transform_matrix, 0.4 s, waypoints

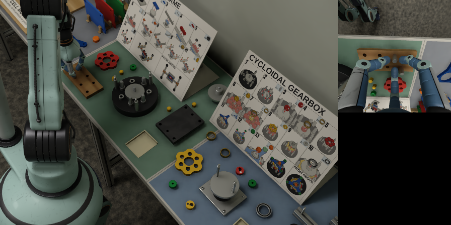R 224 363 58, 0 -1 -100, 47 88 -1, 24, tips 0 -20 146, 17 10 146, -17 10 146. Base. Camera -164 -708 1265, 37 46 -81, 78 -62 0
matrix: -0.882 0.471 -0.005 0.224 0.471 0.882 -0.009 0.363 0.000 -0.010 -1.000 0.058; gripper: 0.024; thumb: 0.000 -0.020 0.146; index: 0.017 0.010 0.146; middle: -0.017 0.010 0.146
base: 0.000 0.000 0.000

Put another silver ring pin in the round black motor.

matrix: -0.883 0.470 -0.005 0.223 0.470 0.883 -0.008 0.364 0.000 -0.010 -1.000 0.042
